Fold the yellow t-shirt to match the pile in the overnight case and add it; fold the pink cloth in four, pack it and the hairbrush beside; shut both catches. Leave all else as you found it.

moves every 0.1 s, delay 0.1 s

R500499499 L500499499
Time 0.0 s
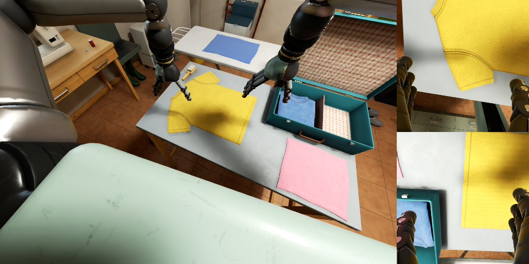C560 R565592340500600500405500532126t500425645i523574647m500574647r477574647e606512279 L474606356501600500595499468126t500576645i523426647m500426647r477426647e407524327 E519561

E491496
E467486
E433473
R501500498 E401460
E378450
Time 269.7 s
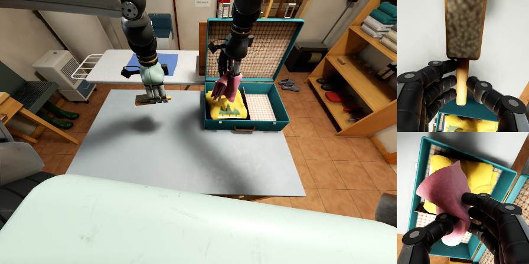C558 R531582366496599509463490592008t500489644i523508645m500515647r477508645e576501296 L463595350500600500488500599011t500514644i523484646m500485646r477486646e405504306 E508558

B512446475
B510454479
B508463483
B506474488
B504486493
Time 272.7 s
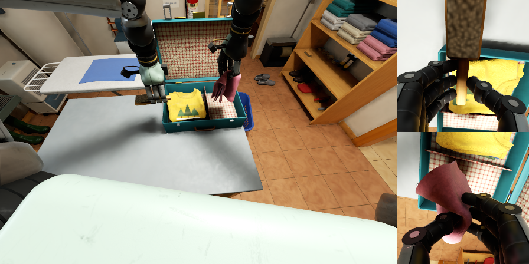C558 R531582367496599510463490592008t500489644i523508645m500515647r477508645e575501296 L463595350500600500488500599011t500514644i523484646m500485646r477486646e405504306 E508558

R503503505501503501500
R504505507502504501500
R504507509503505501500
R504507510503506501500
R504507510503506501500
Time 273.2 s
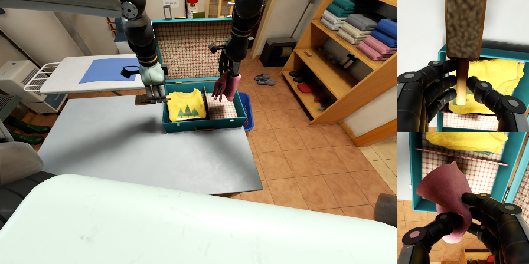C558 R532584370496599513469487594008t500489644i523508645m500515647r477508645e576504298 L463595350500600500488500599011t500514644i523484646m500485646r477486646e405504306 E508558

R504508510504506500500
R503509509504506500500t500508497
R503509509503506501500
R503509509503506501500
R502510509504506501500m500491498
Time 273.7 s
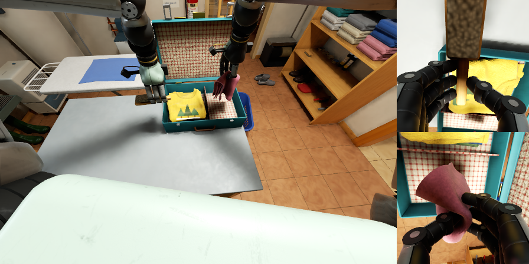C558 R534589377496598519480481596007t500490644i523508645m500515647r477508645e577508300 L463595350500600500488500599011t500514644i523484646m500485646r477486646e405504306 E508558

R501509509504506501500
R501509508503506501500m500491497
R500510508503504501500i500498500m500491497r500497499
R500510508504502500500 Lt500489496i500506498m500508497
R501511508504501500500
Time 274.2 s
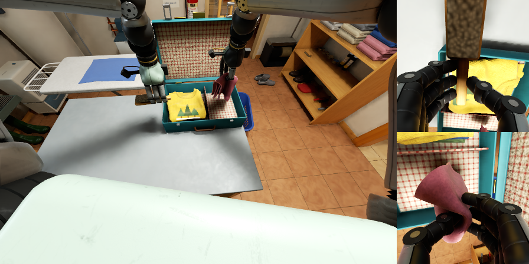C558 R534595382497597525490475596007t500490644i523508645m500515648r477508645e577512302 L463595350500600500488500599011t500514644i523484646m500485646r477486646e405504306 E508558

R500511507504500501500
R500511507504500501500
R500512507504500500500e498507503
R500512507504500500500r500497499
R499511507504500501500t500508496
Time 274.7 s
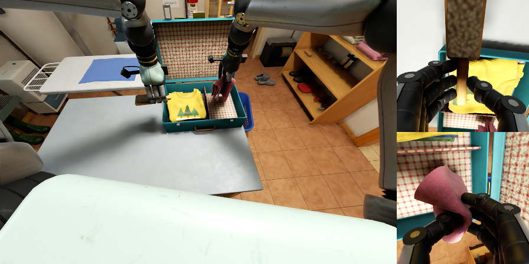C558 R534602387497595531491469594007t500490644i523507645m500515648r477508645e578516304 L463595350500600500488500599011t500514644i523484646m500485646r477486646e405504306 E508558

R500511506504500501500
R500510504503500500500m500490497
R500507503503500500500t500508497
R499504502
R500502500
